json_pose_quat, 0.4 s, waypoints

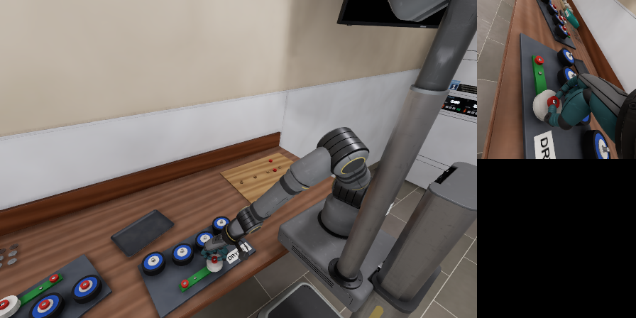R 231 415 869, 1 0 -100, 65 76 1, 8, tips 15 24 90, 15 52 92, 5 37 53. Base. Camera -183 633 1540, 69 -51 -51, -58 -81 3
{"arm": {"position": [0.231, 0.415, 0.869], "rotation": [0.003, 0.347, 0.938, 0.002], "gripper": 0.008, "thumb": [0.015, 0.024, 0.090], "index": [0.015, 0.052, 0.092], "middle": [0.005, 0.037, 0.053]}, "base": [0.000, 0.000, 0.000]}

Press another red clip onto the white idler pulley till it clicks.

{"arm": {"position": [0.230, 0.414, 0.857], "rotation": [-0.001, 0.351, 0.936, -0.001], "gripper": 0.000, "thumb": [0.018, 0.049, 0.076], "index": [0.021, 0.027, 0.073]}}
